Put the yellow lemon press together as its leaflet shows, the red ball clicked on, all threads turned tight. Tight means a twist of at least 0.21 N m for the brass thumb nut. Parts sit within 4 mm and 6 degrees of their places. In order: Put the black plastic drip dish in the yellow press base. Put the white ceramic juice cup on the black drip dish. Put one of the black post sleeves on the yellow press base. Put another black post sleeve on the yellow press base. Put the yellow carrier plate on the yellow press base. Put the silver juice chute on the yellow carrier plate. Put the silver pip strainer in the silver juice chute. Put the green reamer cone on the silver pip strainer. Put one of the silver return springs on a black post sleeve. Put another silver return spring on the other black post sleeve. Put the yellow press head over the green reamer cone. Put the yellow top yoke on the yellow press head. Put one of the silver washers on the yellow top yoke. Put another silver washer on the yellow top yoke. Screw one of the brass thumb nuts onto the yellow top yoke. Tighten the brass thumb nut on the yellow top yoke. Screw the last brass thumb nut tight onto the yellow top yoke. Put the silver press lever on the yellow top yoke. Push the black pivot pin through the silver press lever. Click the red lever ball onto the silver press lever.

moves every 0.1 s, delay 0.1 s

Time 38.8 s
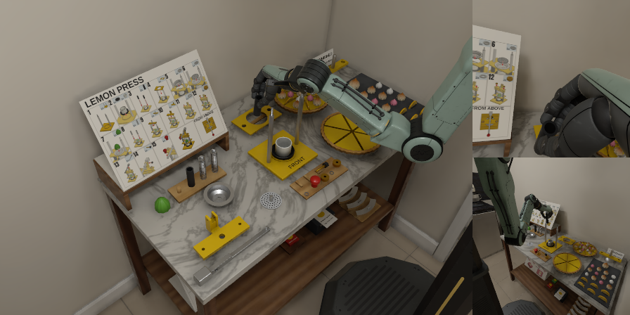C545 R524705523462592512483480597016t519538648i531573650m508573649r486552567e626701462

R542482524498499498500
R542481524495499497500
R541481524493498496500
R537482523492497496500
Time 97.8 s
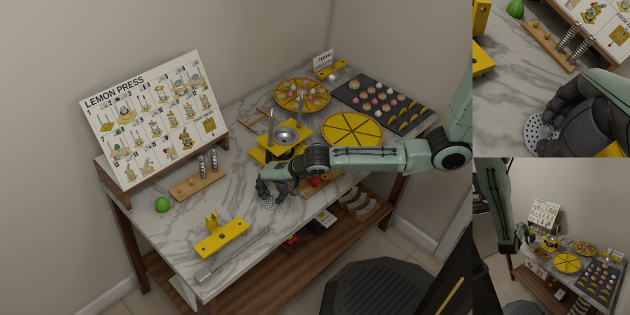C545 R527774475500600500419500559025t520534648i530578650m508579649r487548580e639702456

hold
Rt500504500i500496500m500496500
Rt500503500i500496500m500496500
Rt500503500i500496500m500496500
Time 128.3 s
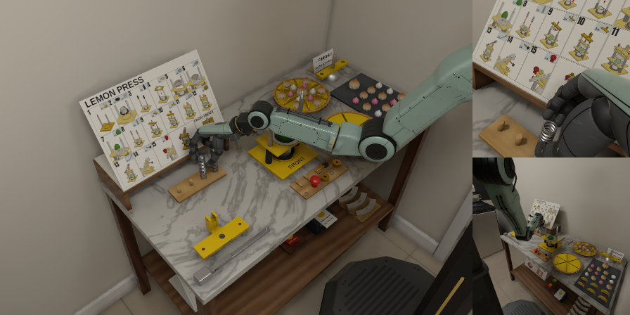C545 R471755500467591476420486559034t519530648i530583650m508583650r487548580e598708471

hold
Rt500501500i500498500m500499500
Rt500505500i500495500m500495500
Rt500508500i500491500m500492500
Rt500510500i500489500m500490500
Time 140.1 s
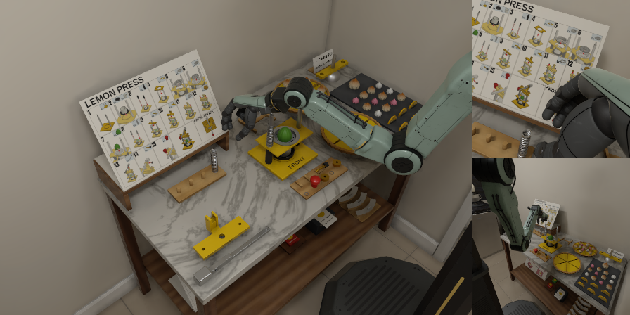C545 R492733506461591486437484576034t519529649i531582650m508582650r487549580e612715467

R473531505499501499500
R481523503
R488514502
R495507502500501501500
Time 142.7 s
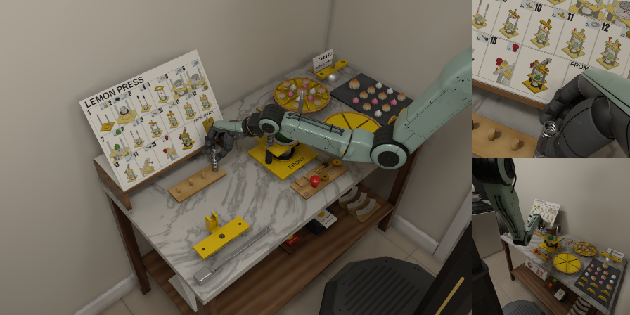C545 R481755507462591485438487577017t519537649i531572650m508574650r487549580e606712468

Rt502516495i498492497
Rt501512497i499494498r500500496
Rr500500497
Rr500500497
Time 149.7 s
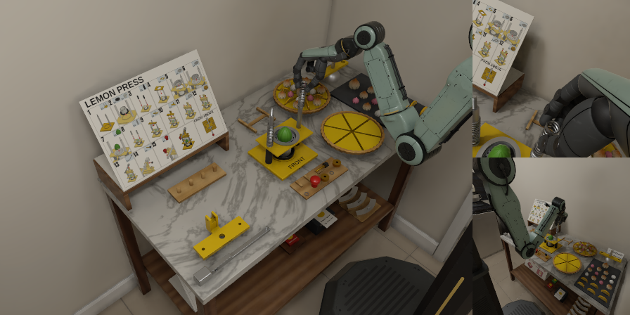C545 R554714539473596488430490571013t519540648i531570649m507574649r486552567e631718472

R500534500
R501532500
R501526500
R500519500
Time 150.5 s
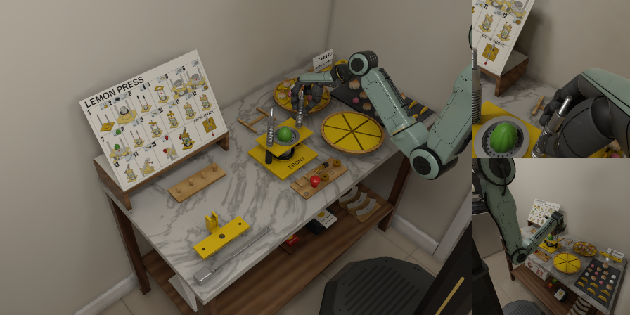C545 R554733539473596488430489571013t519540648i531570649m507574649r486552567e637719463

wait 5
Rt500508498i499497499m500495498
Rt501500500i500499500m500499500
Rt500499500i500501500m500501500
hold
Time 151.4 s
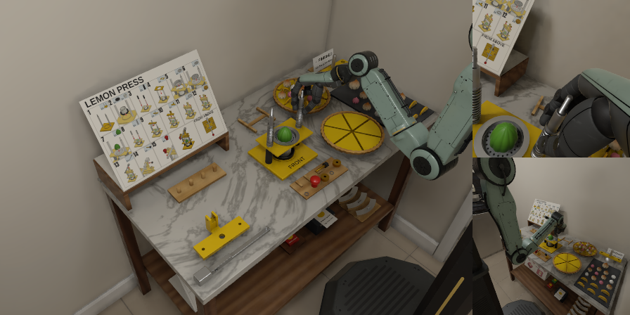C545 R554733539473596488430489571016t520538648i532571650m508575650r486552567e637719463

Rt499500500i500501500m500501500
Rt500499500i500501500m500501500
Rt500495500i500506500m500505500r500500501
Rt500491500i500512500m500509500r500498505
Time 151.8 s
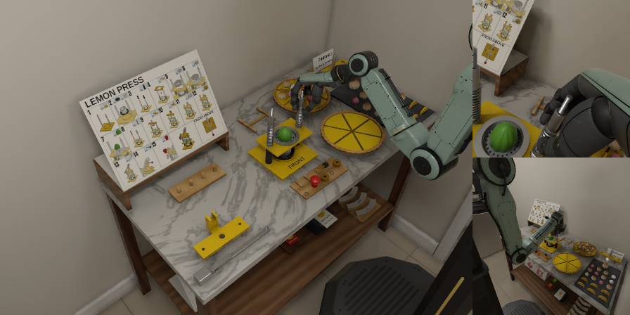C545 R554733539473596488430489571020t519536649i532573650m508577650r486552567e637719463

Rt500493500i499511500m500507500r500499506
Ri499506500m500503500r500499506
Rm501499500r501499506
Rr501499505
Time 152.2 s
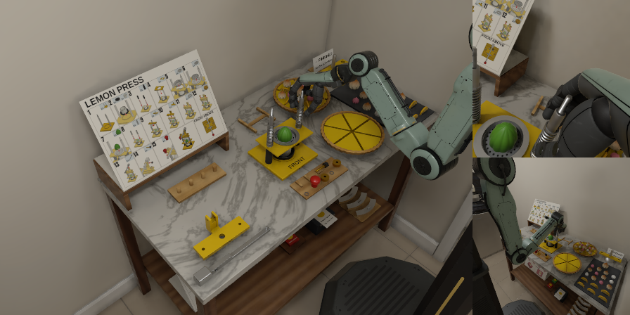C545 R554733539473596488430489571035t519529648i531584650m508584650r486550575e637719463

Rr501498505
Rr500499503
hold
hold
R504496504
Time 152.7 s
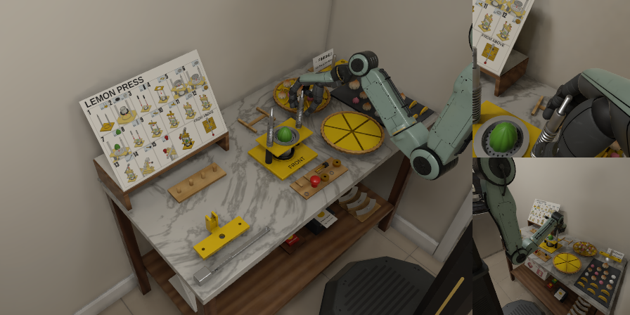C545 R554733539473596488430489571035t519529648i531584650m509583650r487549580e637719463

R508493510
R514489517500501500500
R519489524501502500500t500501500i500499500m500499500
R520494534504506499500i500499500
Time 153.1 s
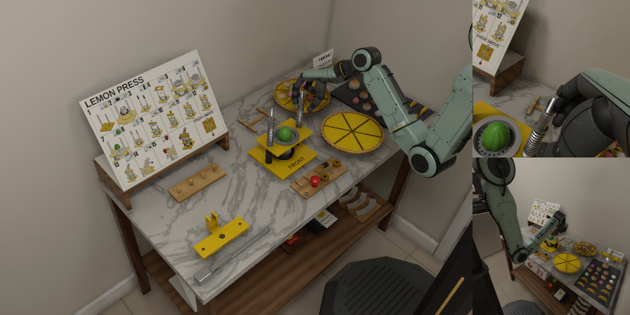C545 R558729544473596488431489571035t519529648i531583650m509583650r487549580e636719467

R519502541506510498500t501507499i500497500m499497500r500500498
R518506544507511498500t500502500i500498500m500499500r500499500
R518507544508512498500t500505499i500498499m500498499r500500499
R518508545508513498500t500498500i500499500m500500501r500500501
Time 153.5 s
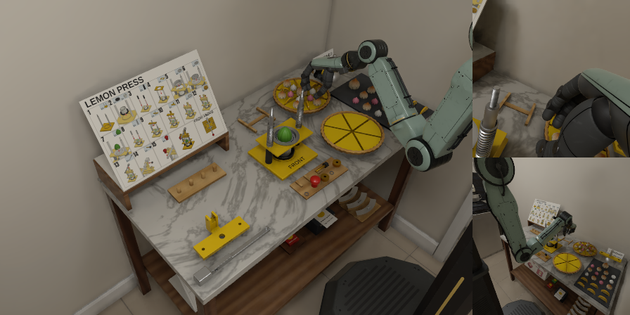C545 R567730563474597500441484579028t520533648i531581650m508581650r487548579e635718472

R518508546507512498500
R518508546506511497500i500500501m500501501
R517509546505510497500t500499501
R517508547504509497500
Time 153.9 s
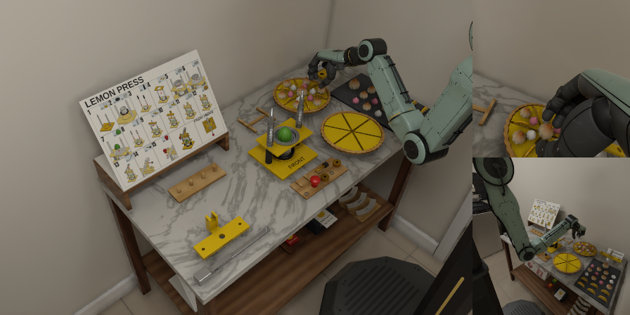C545 R576734586479597513456478587030t520532648i531580650m508581650r487548580e634717479

R518507547502508496500
R519507547501507496500
R518507547500506496500
R518507547498505496500
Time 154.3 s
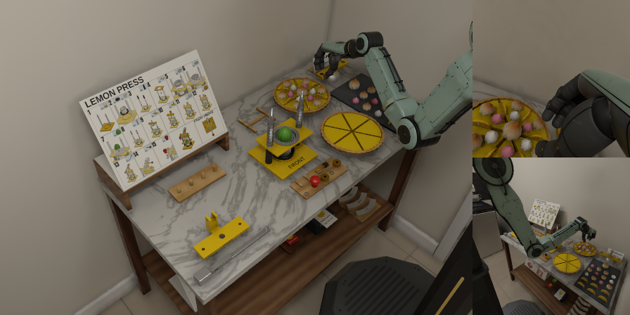C545 R585738606486598515464480591030t520532649i531580650m508581650r487548580e631712493

R518506548497505496500
R518506548496505495500
R519506547496504495500
R517505544496503496500
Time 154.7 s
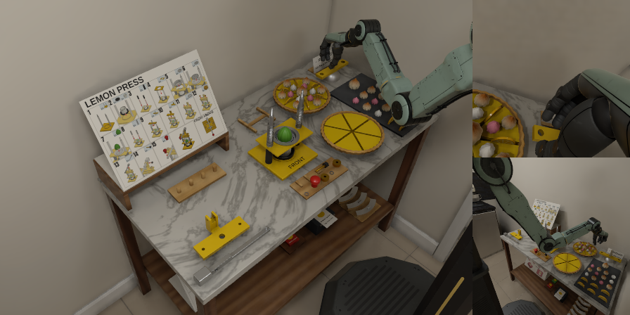C545 R592740625492599510468488594030t520532649i531580650m508581650r487548580e630702512

R516505541496502497500
R513504536496502497500
R512504531497502497500
R510503528498502497500
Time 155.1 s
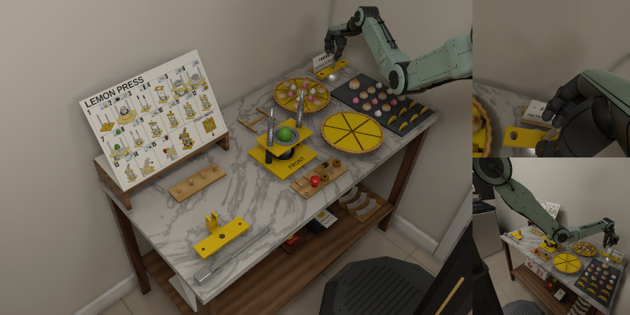C545 R599743641497600503471497596030t520532649i531580650m508581650r487548580e630688529

R508503522498502497500
R506501516
R503501508
R500500502500500500500
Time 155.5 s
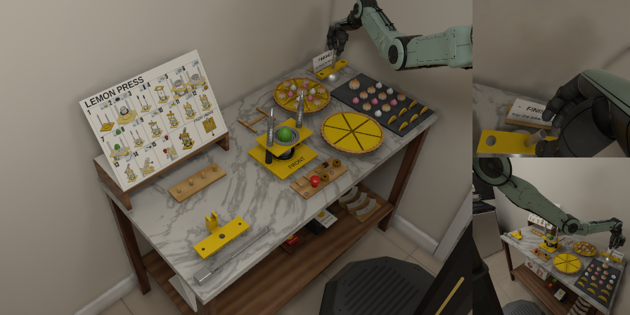C545 R603744650500600500473500596030t520532649i531580650m508581650r487548580e629678538

R499500500
hold
hold
R499505500
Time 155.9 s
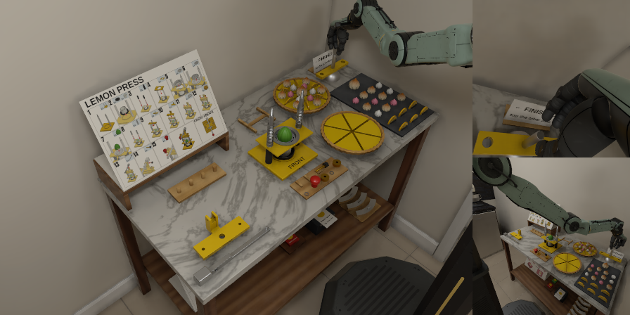C545 R603744650500600499473500596030t520532649i531580650m508581650r487548580e629677538

R499510500501500499500
R499515500
R499517500
R500515500
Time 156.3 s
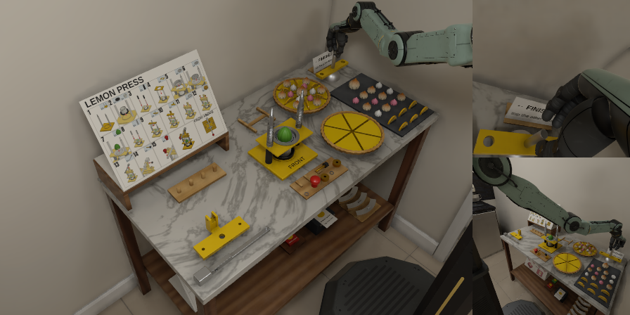C545 R603750650501600500473500596030t520532649i531580650m508581650r487548580e629676539

R500512500
R501507499
R500502499
hold
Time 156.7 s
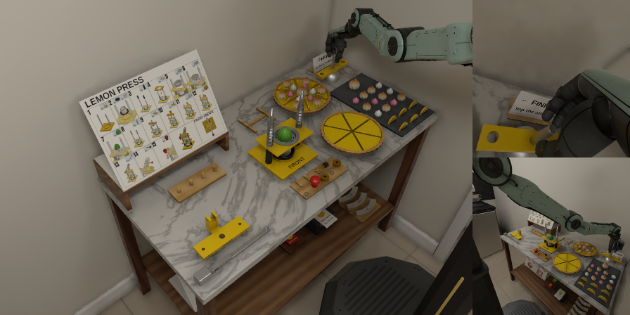C545 R603753650501600500473500596030t520532649i531580650m508581650r487548580e629675540

Rt500502500i500498500m500498500
Rt500506500i500494500m500494500
hold
Rt500505500i500494500m500494500
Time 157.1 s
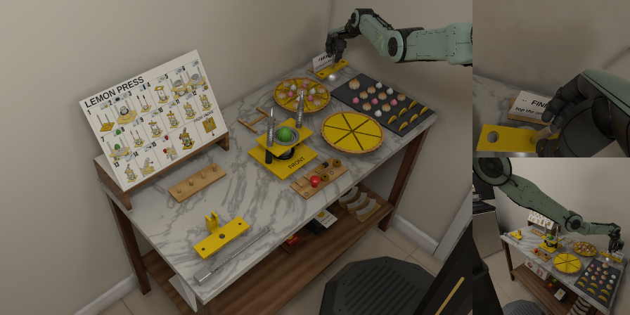C545 R603753650501600500473500596021t520536649i531576650m508576650r487548580e629675540

Rt500505500i500494500m500494500
Rt500505500i500494500m500494500
Rt500505500i500494500m500494500
Rt500505500i500494500m500499499
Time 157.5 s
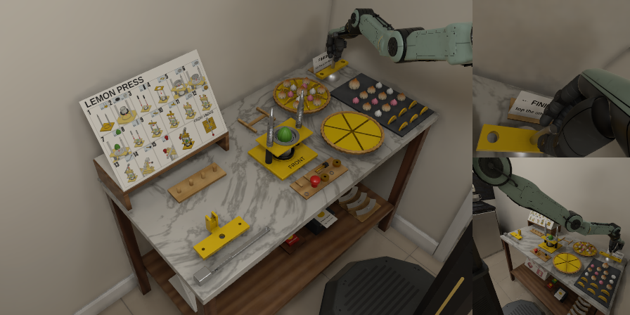C545 R603753650501600500473500596009t520541649i531569650m508571651r487548580e629675540

Rt499500500i500493500
Rt500504499i500498499m500496498
Rt500508497i499497498m499492498r500500498
Rt501511496i499497497m499492497r500500496
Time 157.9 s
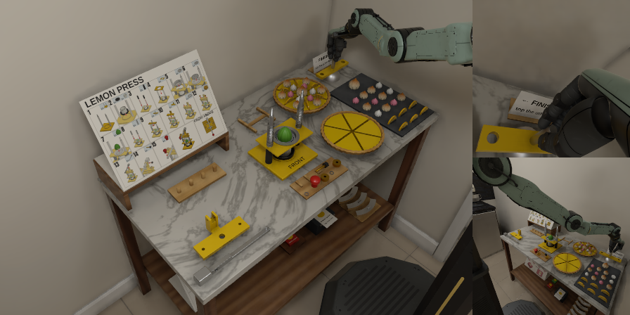C545 R603753650501600500473500596006t520542649i531566650m508570650r487548579e629675540

hold
Rr500500496
Rm500494498r500500497
Rr500500497
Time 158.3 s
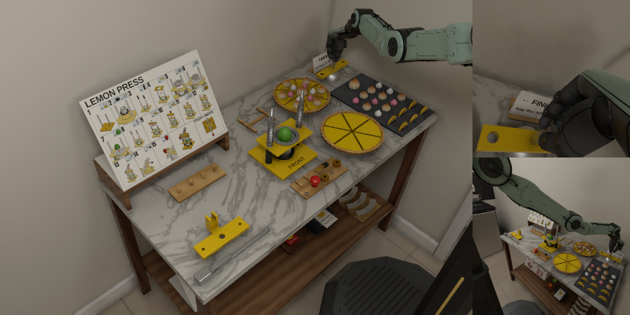C545 R603753650501600500473500596005t520543648i531566649m508569650r487549574e629675540

Rt501510497i499496499r500501497
hold
Rm500493497r500501497
hold
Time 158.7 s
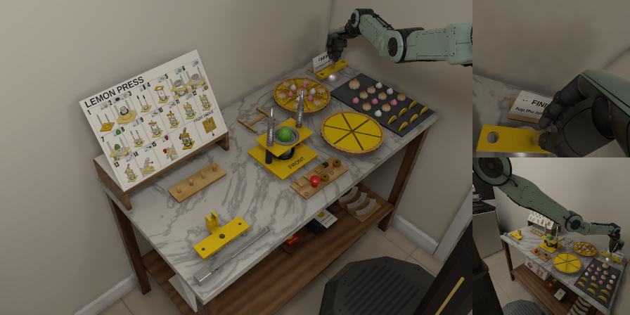C545 R603753650501600500473500596005t520543648i531565650m508569650r487550571e629675540

Rr500501497
hold
R500496500e500496500
R500489500r500501499e500490500
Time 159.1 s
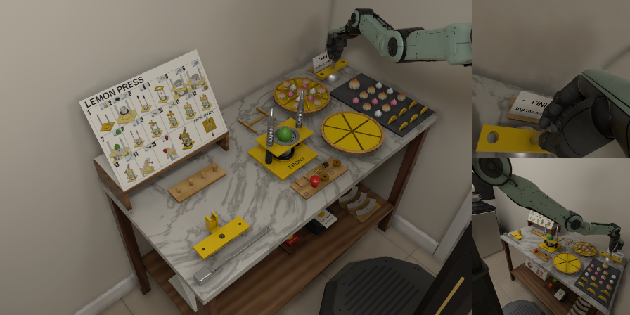C545 R603753650501600500473500596005t520543648i531565650m508569650r487551568e629675540

R500481500t500511497e500484500
R500473500t500513496i498495498m500492497e501483498
R500472499t501514496e501483498
R500476499e500481499
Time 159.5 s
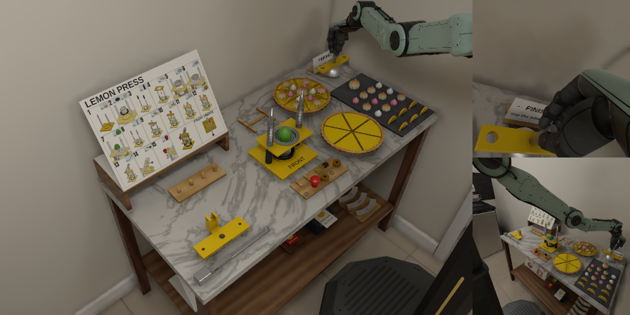C545 R603743650501600500473500596005t520543648i531566650m509570651r487551567e629668539

R500478500i499494498m499491496e500479500
R500479501e500479501
R500480500e500480501
R500479499e500481500
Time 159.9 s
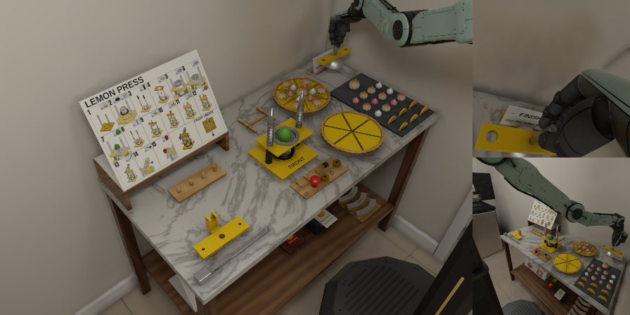C545 R603735650501600500473500596005t520544649i531566650m508569651r487551567e629659539

R500479500e500480500
R500480500e500480501
R500485500e500478501
R500492500e500483502
